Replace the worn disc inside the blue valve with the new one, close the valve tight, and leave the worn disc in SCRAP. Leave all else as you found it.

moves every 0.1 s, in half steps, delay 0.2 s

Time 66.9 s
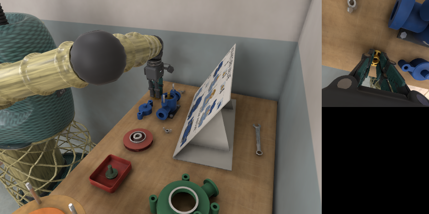C535 R488637473500600500457500410017e465544361

R500462500
R500434500
R501410499500498500500
R504398493
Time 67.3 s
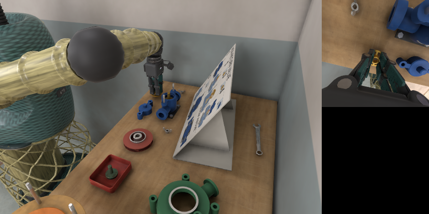C535 R488631473500600500457500410017e464542360

R509400478
R521420454
R536444429
R544472412
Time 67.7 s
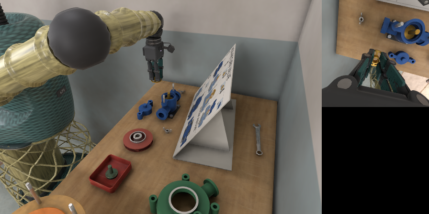C535 R490610470500600500458500409017e459533357

R546494407
R541510415
R535518431
R521528460
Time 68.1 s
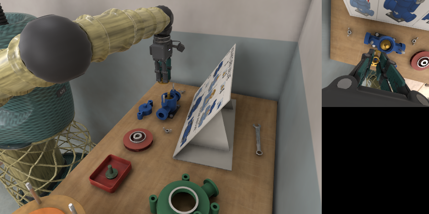C535 R499605451500600500458500409017e453533343

R509532484
R503520497
R500506500
hold
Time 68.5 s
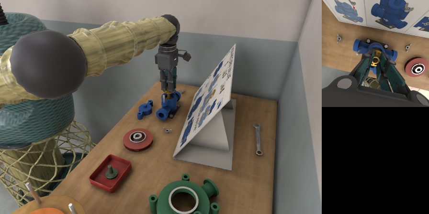C535 R503611444500600500458500409017e451537336

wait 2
R500500500
R500502500
R499508501
R499510501
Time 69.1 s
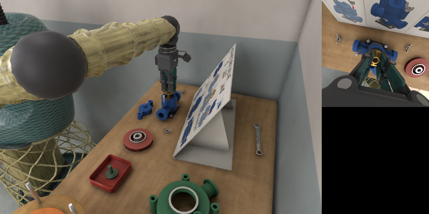C535 R503611443500600500458500409017e451537336

R500510500
R500510500
R500512500
R500512500
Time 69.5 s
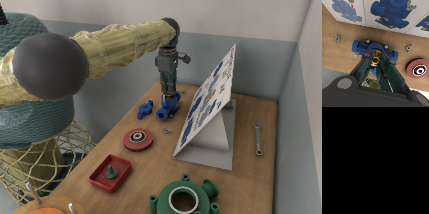C535 R503613444500600500458500409017e451538336

R499512501
R499510501
R500510500
R500510500e504514496
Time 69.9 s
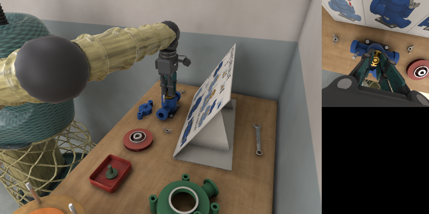C535 R503616444500600500458500409017e452539336

R500512500e504514496
R500512500
R500510500
R500500500
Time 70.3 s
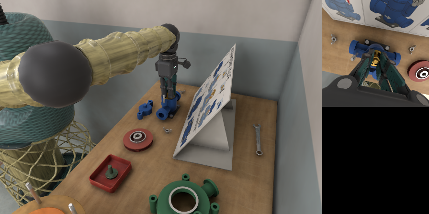C535 R503618443500600500458500409017e452541336

hold
hold
hold
hold
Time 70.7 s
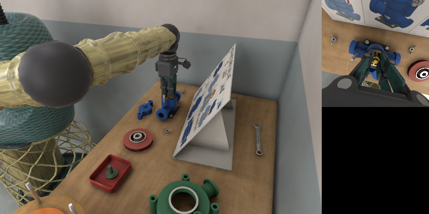C535 R503618443500600500458500409017e452541336

hold
R500500500500500500517
hold
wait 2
R499498501
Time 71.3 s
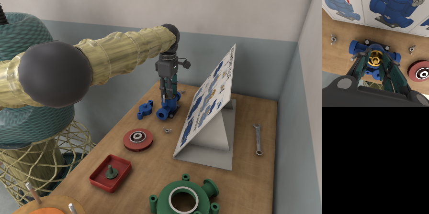C535 R503618443500600500458500409034e452541336

R499486501
R499472501
R499456501
R494446500
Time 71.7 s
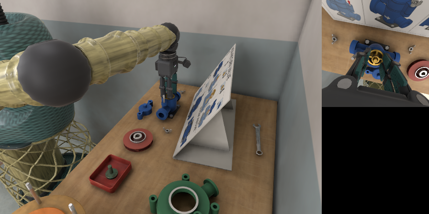C535 R503616443500600500458500409034e452541336

R473452499
R448468500500502500500
R422488501
R409502500500500500503
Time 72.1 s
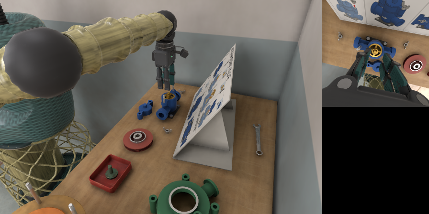C535 R498606443500600500458500409034e449535335

R415526500
R431550501
R455572501
R477582501500500503503
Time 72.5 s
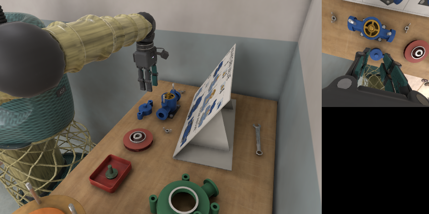C535 R481609443501600500458501409037e445532330

R492568500e518538501
R497544500e513528498
R499520501
hold
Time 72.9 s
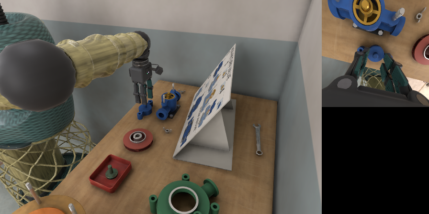C535 R476624443500600500458500409040e447538330

hold
R500500500
R500500500500500500494
R500504500
R500510500
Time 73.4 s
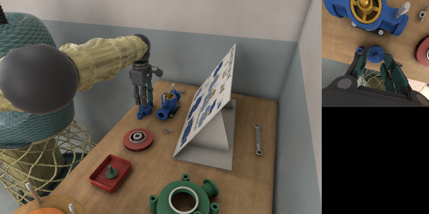C535 R476626444500600500458500409040e448540330

R500512500
R500512500
R500512500
R500512500
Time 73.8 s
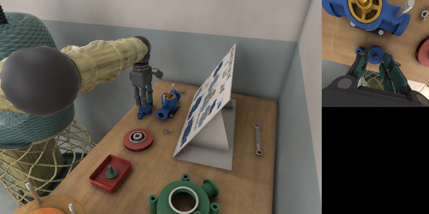C535 R476628443500600500458500409034e449541330

R501510501
R501510501
R499510501
R499506501
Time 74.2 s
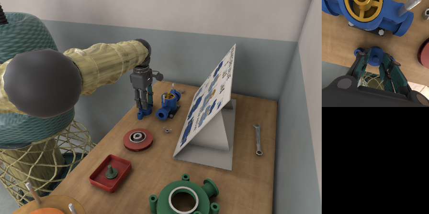C535 R476630443500600500458500409034e449542330

hold
R500500500500500500466
hold
hold
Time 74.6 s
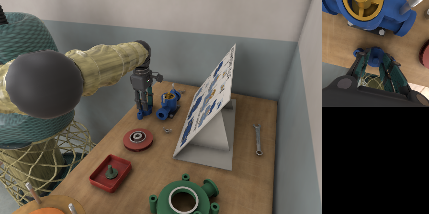C535 R476631444500600500458500409034e450543330

hold
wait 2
R500486500
R500470500
R500442500
